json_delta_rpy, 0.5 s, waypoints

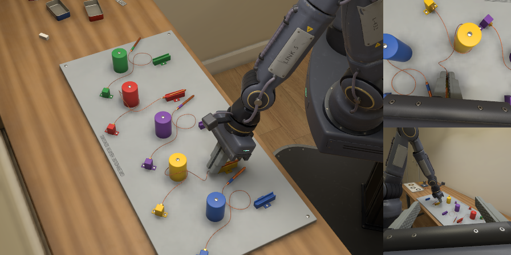R 369 -131 324, 8 99 -7, 98 -6 19, 110. L 373 383 26, 32 23 -92, 58 -81 0, 5. Camera 292 1122 993, 12 -65 -75, -98 -19 1

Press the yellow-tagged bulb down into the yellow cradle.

{"right": {"position": {"x": -0.1, "y": 0.0, "z": 0.1}, "rotation": {"roll": 0.0, "pitch": -0.1, "yaw": 0.0}}, "left": {"position": {"x": -0.1, "y": -0.4, "z": 0.5}, "grip": 0.18}}
